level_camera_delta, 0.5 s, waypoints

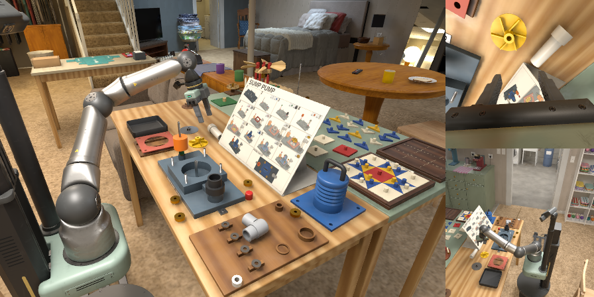R -78 416 1069, 27 96 -5, 41 -7 91, 61. Base. Camera 542, -1 47 88, 100 1 0

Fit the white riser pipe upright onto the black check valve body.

R533541564512569486500 B500500500
